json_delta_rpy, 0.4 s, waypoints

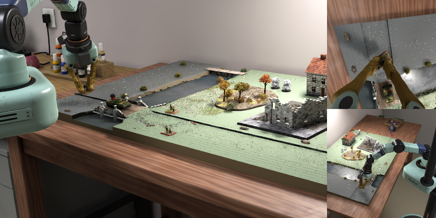R 309 383 49, 10 27 -96, 99 0 10, 10. Camera -41 -1058 433, 36 88 -30, 92 -39 -6

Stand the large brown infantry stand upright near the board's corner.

{"arm": {"position": {"x": -8.9, "y": 21.7, "z": -10.8}, "rotation": {"roll": 0.7, "pitch": 0.1, "yaw": -2.1}, "grip": 0.08}}
